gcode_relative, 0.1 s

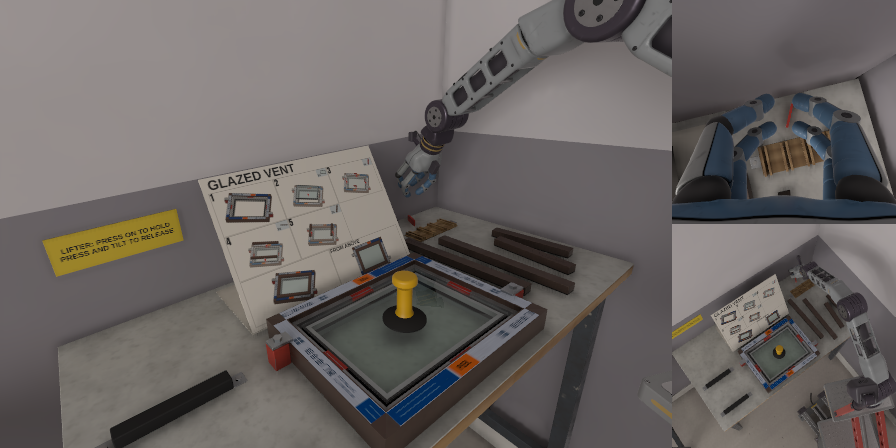R 1068 211 118, 53 12 -84, 21 -98 -1, 19, tips 19 -18 147, 18 17 147, -18 17 146, -18 -17 147. Base. Camera 107 625 429, 91 -18 -37, -22 -97 -6

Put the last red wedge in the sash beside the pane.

G91 G1 X3.5 Y-0.9 Z-8.2 A-0.1 B0.0 C-2.0 S19.0
